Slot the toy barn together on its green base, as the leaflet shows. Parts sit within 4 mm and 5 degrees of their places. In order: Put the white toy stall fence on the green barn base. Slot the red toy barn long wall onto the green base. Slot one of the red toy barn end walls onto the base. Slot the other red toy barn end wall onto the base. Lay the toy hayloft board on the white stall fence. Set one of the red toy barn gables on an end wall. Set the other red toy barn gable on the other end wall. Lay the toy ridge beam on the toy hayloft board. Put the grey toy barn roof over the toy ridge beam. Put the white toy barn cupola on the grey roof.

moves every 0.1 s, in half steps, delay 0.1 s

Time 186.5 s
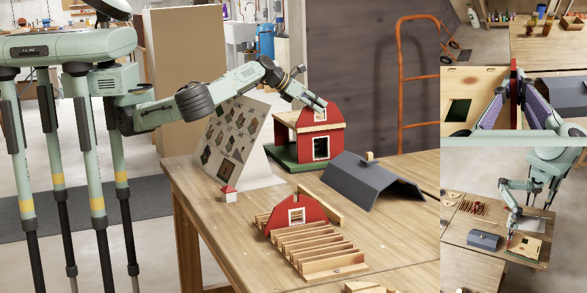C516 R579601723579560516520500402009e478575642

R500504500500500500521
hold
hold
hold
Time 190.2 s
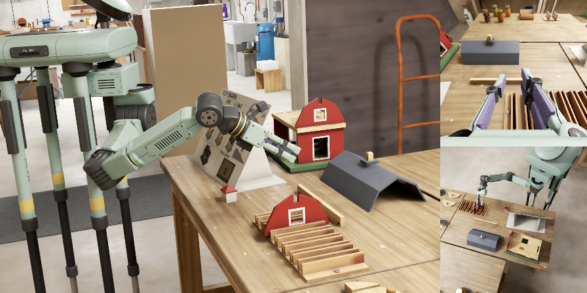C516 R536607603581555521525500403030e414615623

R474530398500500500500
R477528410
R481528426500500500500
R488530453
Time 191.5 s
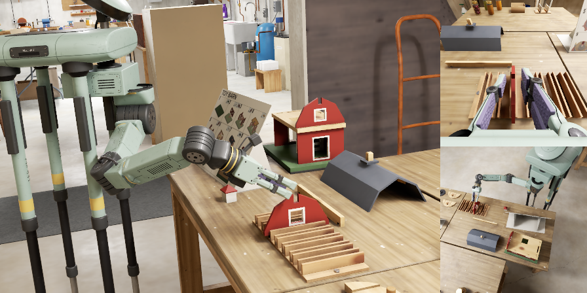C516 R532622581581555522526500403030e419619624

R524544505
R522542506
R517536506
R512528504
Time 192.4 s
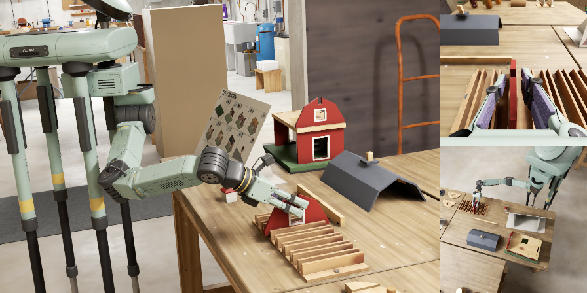C516 R538634582581555522526500403030e422624625

hold
hold
hold
hold
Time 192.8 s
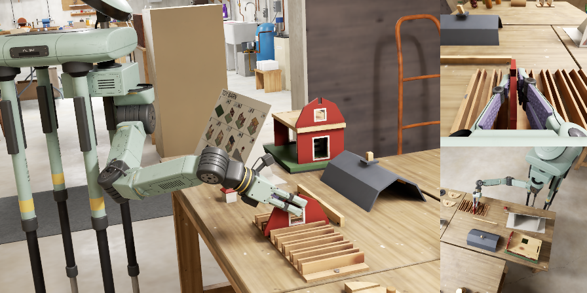C516 R538634582581555522526500403010e422624625

hold
hold
hold
hold
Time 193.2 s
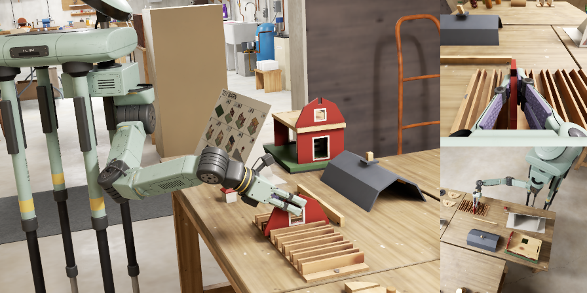C516 R538634582581555522526500403009e422624625

R500476500
R501452502
R504434509
R507428523
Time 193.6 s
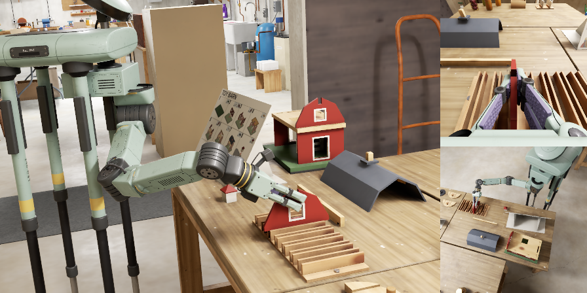C516 R538629582581555522526500403009e422622624

R514436546
R521446567
R528454586
R529456594
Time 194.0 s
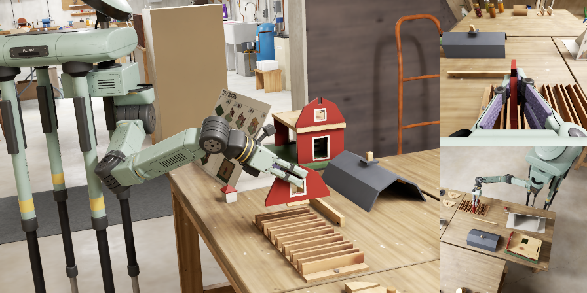C516 R542614594581555521525500403009e420616623

R531454598
R532452599499500498500
R532452599
R531452598
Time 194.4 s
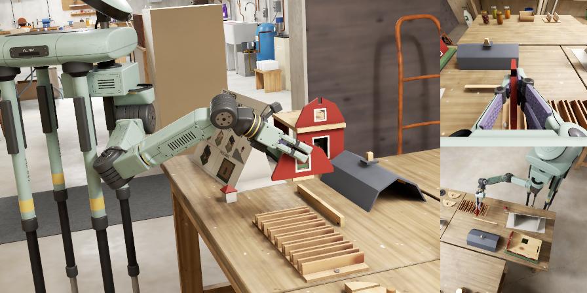C516 R548606612581555521525500403009e421612622

R532452599502500499500
R532452599
R530454596500500500500
R531454598500500500500
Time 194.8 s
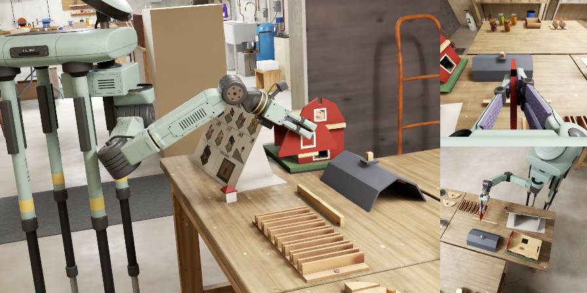C516 R556595635581554521525500403009e427602621

R532454599
R532452599
R531452598
R528454596
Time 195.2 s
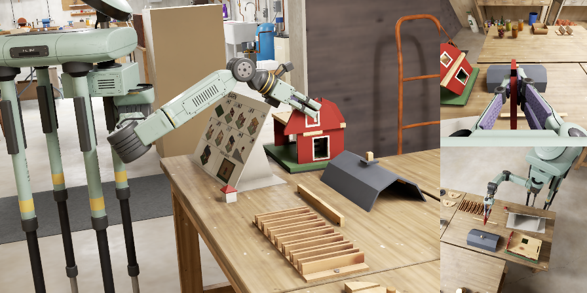C516 R562586654581555520524500403009e434593622

R529456598500502500500
R529456603
R525460604
R519464607501500497500
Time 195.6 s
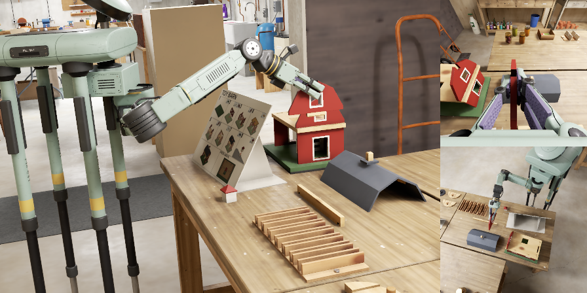C516 R568577674581555519523500403009e445581625

R516470608
R512474610
R505480613500500500500
R499488610500502500500
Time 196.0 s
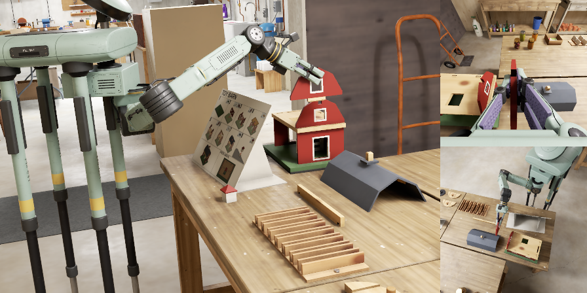C516 R572570700582554519523500403009e459567634

R495496614e563478544
R491502611e572498544
R490512614e580510548
R490520610e575508552
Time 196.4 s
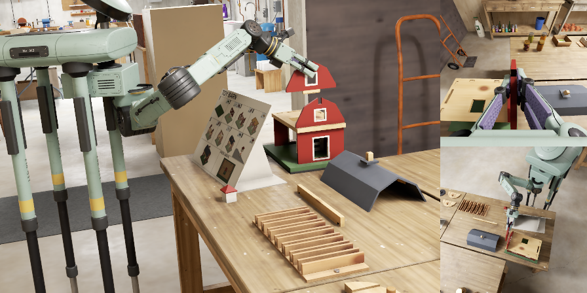C516 R571569724582555519522500403009e474564644

R490528608e566498557
R490532608500502500500e569504565
R488534608e574516571
R490538608e568510576
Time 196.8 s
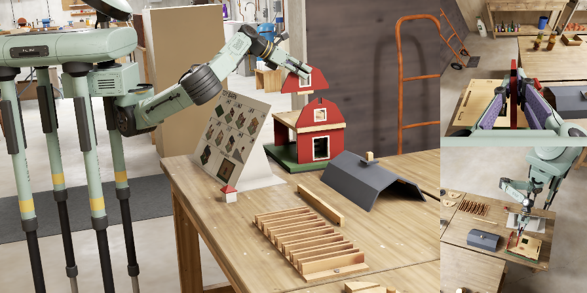C516 R569575747582555518521500402009e489566657

R490536608
R491534605
R490534603e552512587
R490536599e553532589
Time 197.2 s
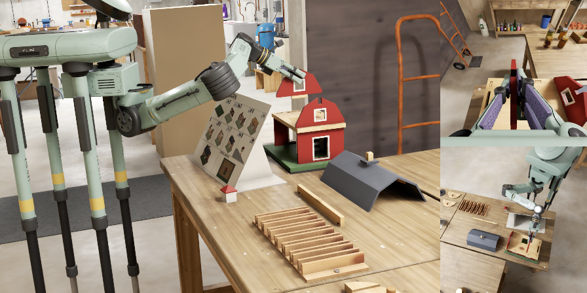C516 R568582767582555518521500402009e498565669

R493542583e542530576
R493544563
R495542536
R496540517500502500500
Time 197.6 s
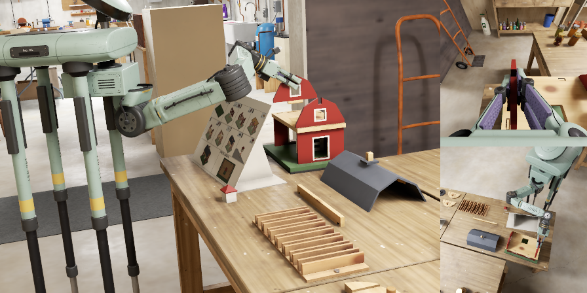C516 R566590785582555517521500402009e507570685

R500524504
R500508500500500500500
hold
hold
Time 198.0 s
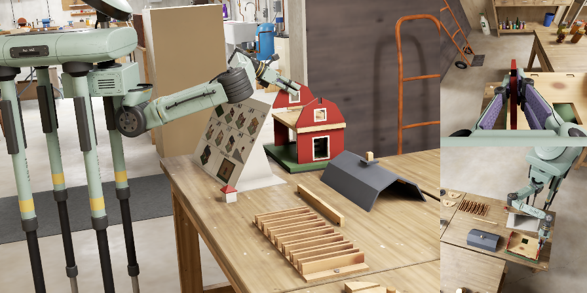C516 R566596787582554517520500402009e508572687

R500500500
R500504500
R500508500
R500510500
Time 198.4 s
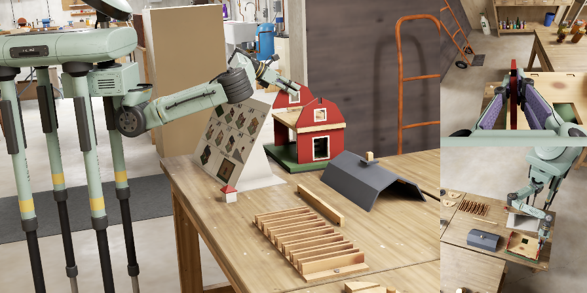C516 R566596787582555517520500402009e508573687

R500510500
R499510498
R499512498
R500512500
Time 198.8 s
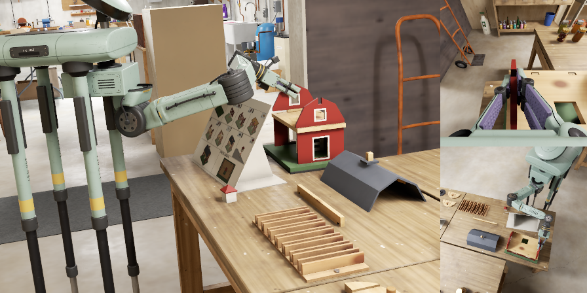C516 R566599787582554517520500402009e508574687

R500510500
R498510501
R500510500
hold
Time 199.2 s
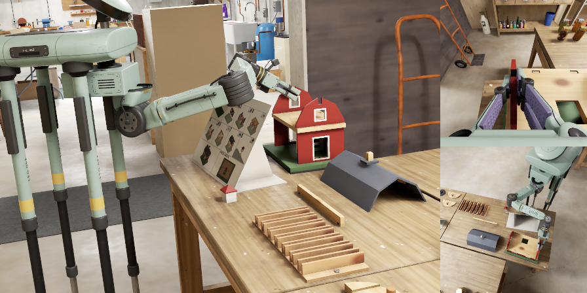C516 R566601787582554517520500402009e509575686

hold
R500500500
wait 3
R500500500500500500521
hold
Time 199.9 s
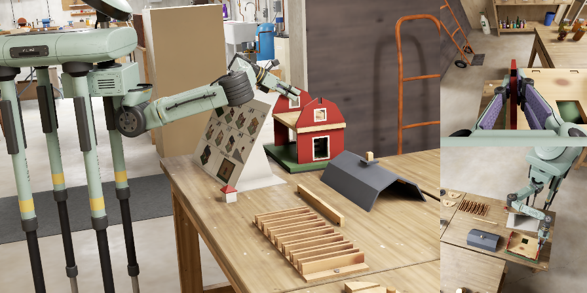C516 R566601787582554517520500402009e509575686

hold
hold
hold
hold
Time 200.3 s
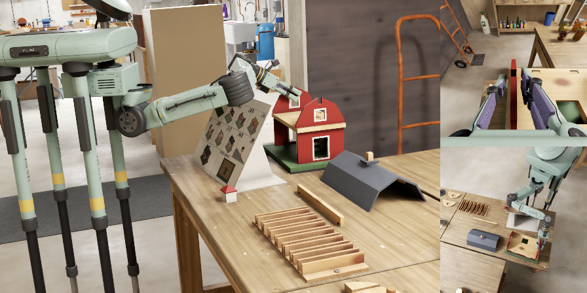C516 R566601787582554517520500402030e509575686

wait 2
R500486500
R500468500
R500446500
R500434500
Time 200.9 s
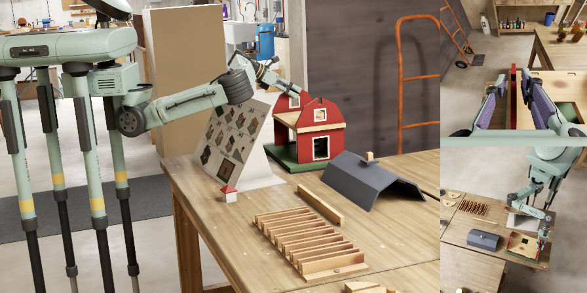C516 R566595787582554517520500402030e508572687

R500426500
R500434500
R500450500
R500464500
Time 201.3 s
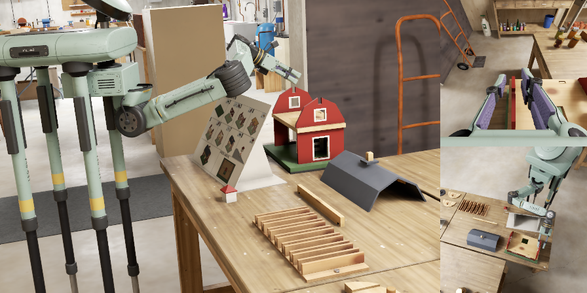C516 R566581787582555517520500402030e506566688

R501482502
hold
hold
R500500500
hold
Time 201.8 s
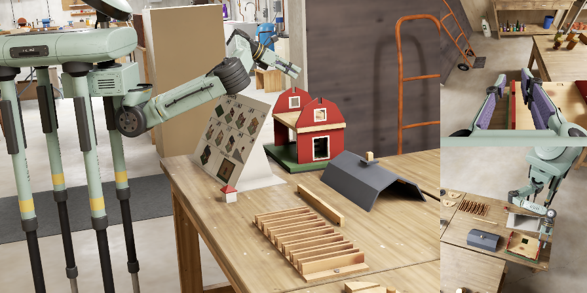C516 R566579787582554517520500402030e506565689

B501497500
B503493500
B505487500
B507482500
B509477500
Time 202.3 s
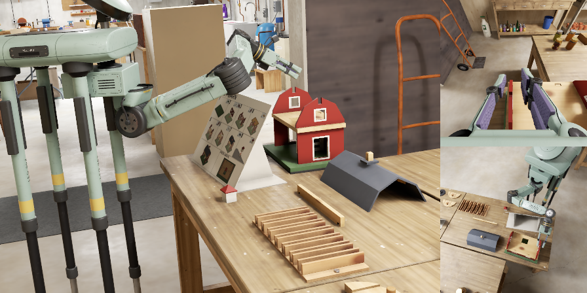C516 R567579783582554517520500402030e507565684

B511472500
B512469500
B514465500
B515462500
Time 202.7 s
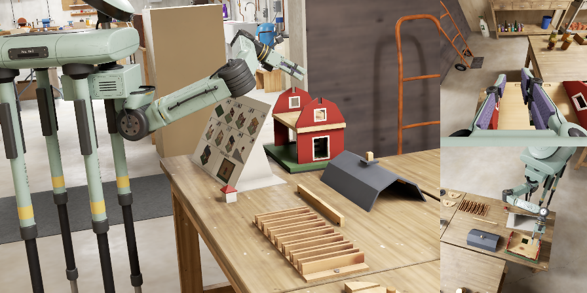C516 R570579771582554517520500402030e511565670

B516460500
B516458500
B517456500
B517457500
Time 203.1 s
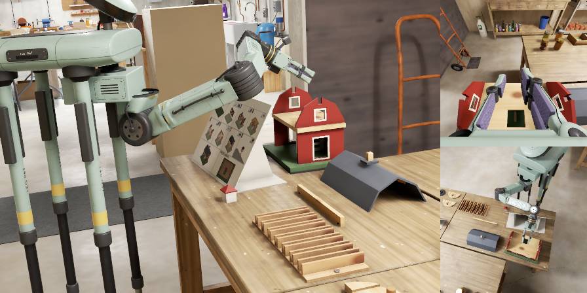C516 R575579752582554517520500402030e516565652

B517457500
B517457500
B516458500
B515461500
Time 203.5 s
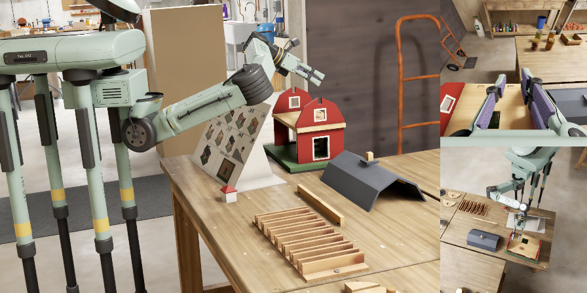C516 R580579733582554517520500402030e521565633

B514463500
B513467500
B512471500
B510475500
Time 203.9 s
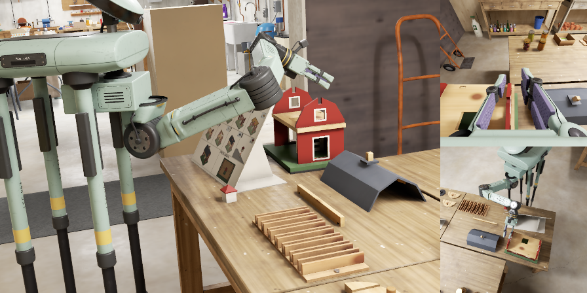C516 R584579719582554517520500402030e524565621

B508480500
B506485500
B504490500
hold
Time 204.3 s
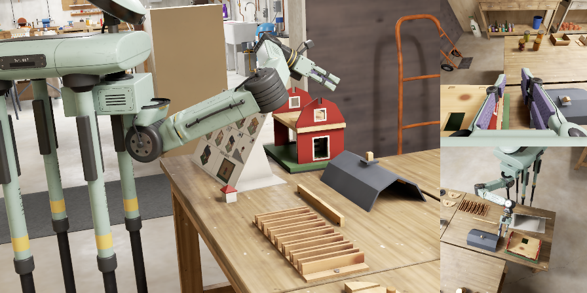C516 R586579710582554517521500402030e526565612

hold
hold
hold
hold
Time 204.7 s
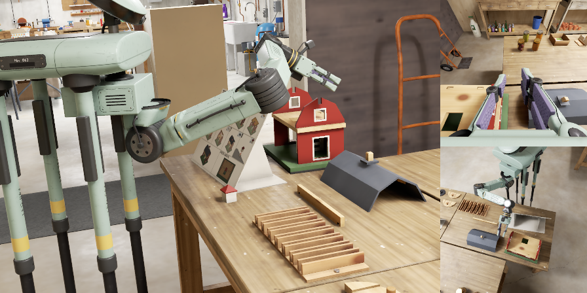C516 R586579709582554517520500402030e526565611

hold
hold
R497510486500492500500
R492520471500484500506
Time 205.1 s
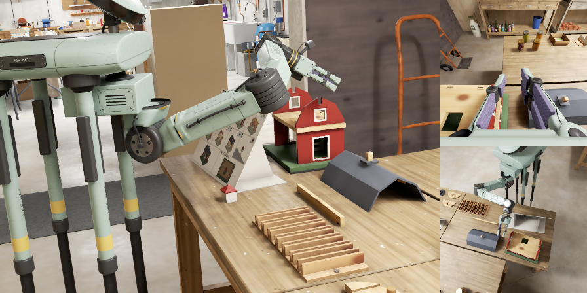C516 R586580708582554519523500403030e526566609

R491528456498478501500
R489534451498474501500
R486542443499470503500
R484548433499464503500
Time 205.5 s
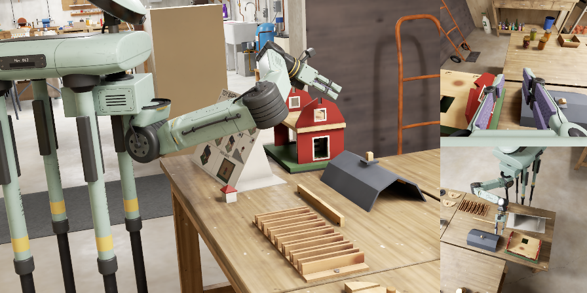C516 R583587698577555533540499408036e522575591

R481548428498460501500
R481548428498460501500
R481548428499462503500
R481550428499462503500
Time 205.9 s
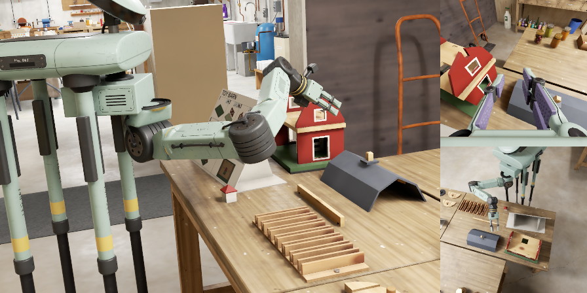C516 R580595685566556550561498421036e513587575

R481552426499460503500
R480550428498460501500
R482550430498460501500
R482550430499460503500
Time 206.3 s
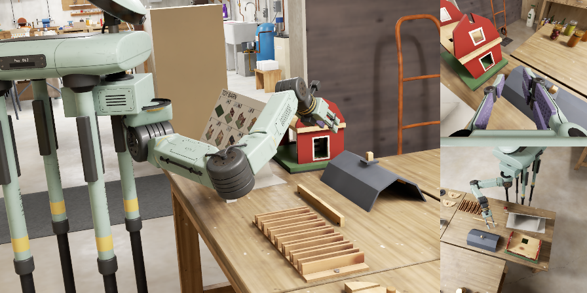C516 R575606669549557566581498441036e499603561

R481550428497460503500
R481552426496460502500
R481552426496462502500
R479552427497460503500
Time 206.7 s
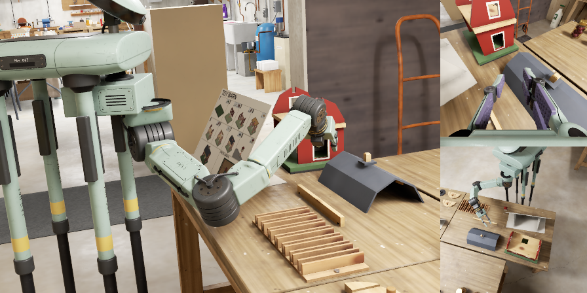C516 R571616654528557577594498467036e489618557

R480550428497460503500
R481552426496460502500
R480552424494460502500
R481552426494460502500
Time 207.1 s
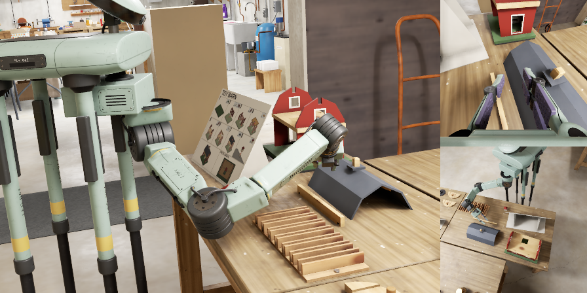C516 R567627638506558581600498494036e486625558

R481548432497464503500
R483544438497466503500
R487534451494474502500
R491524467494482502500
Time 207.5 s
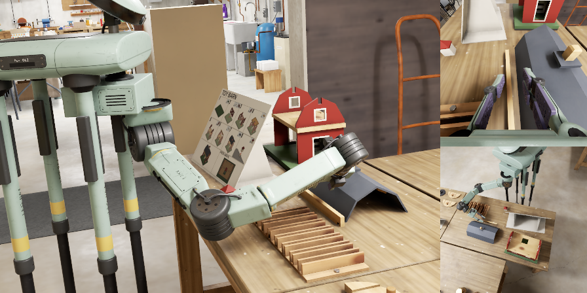C516 R563636624485559580598499519036e487627559

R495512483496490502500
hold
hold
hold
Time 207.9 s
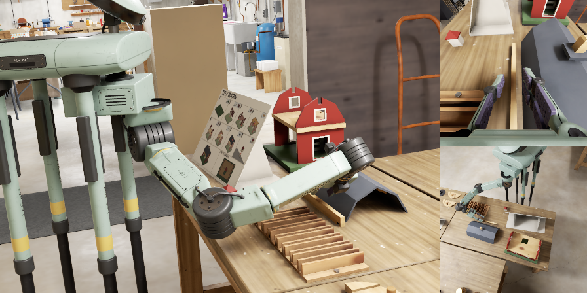C516 R562638621480560578597500525036e489626559

R497520510
R495538519
R496544521
R494538517
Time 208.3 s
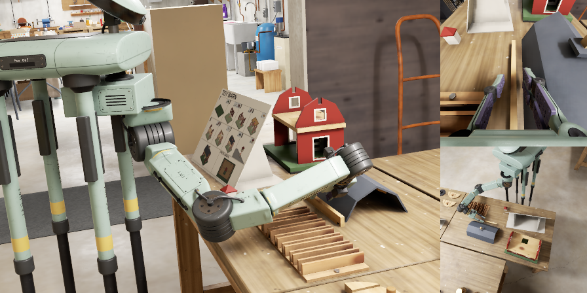C516 R561643624480560577597500525036e488629560

R496524510
hold
hold
R503502501500500500464
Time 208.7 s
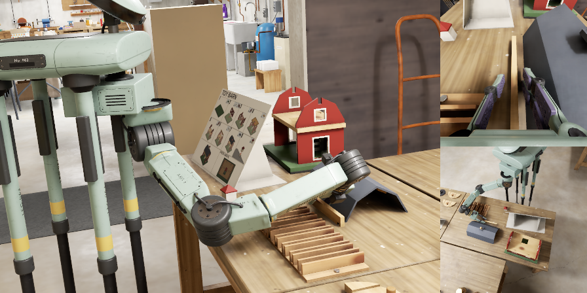C516 R561647626480560577597500525035e487632561

hold
hold
hold
hold
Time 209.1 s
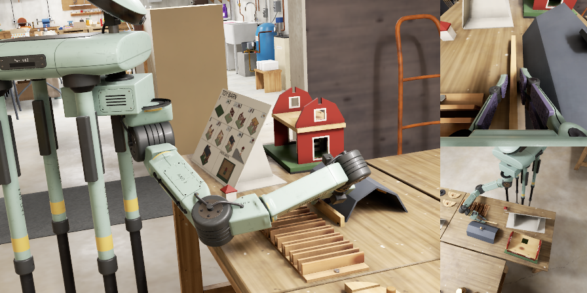C516 R561648626480560577597500525019e487632561

hold
hold
hold
hold
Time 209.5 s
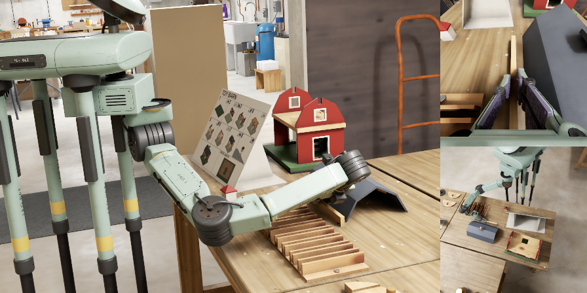C516 R561647626480560577597500525011e487632561

hold
R500478500
R498452501
R498426501
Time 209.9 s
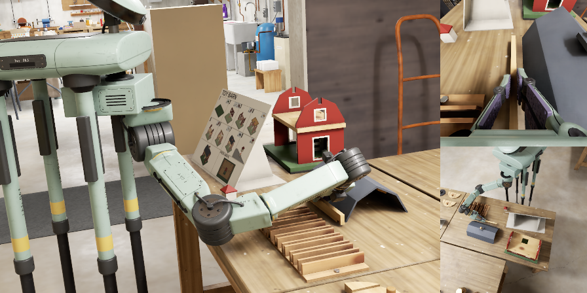C516 R561644626480560577597500525011e487631561

R500408506
R503404524
R504406546
R504420569501500497500
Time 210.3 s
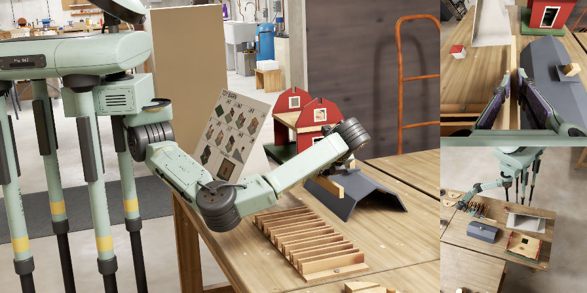C516 R561623631480561577597500525011e493620560

R507432586
R508438594503502497500
R509438596503502497500
R507440592
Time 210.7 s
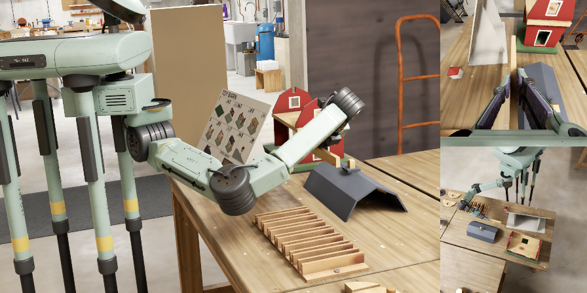C516 R563611647482561577597498525011e500614563

R507440592503502497500
R508438594
R508440594501502497500
R509442598501502497500
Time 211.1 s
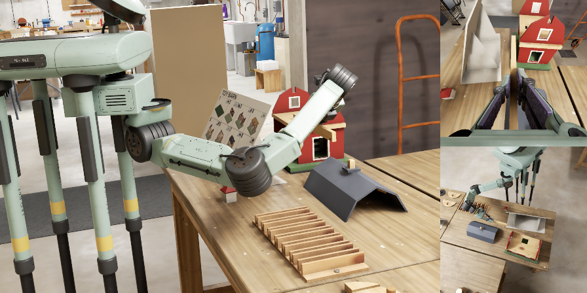C516 R565598667483560578597496524011e510606571

R509446598502502495500
R508454600
R509462602503502497500
R509472608503502497500
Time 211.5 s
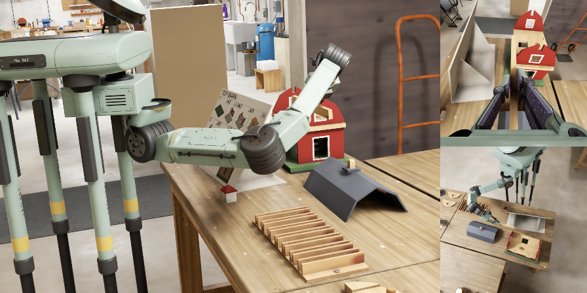C516 R566588688485560578597494524011e520596582

R509480607502502495500
R509482608
R511484608500504496500
R511484612
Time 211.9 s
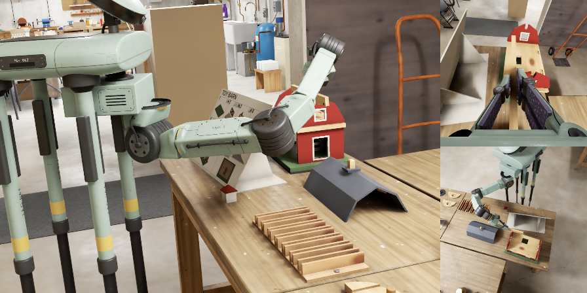C516 R569582714487560579597491523011e529588601

R509484608502502495500
R509484608502502495500
R510486606502502495500
R509486596
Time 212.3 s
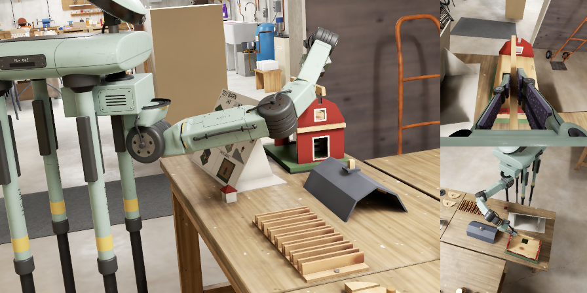C516 R571579734489560579597489522011e533583615

R508490579501504497500
R508502562501504497500
R506516547501502497500
R506528530
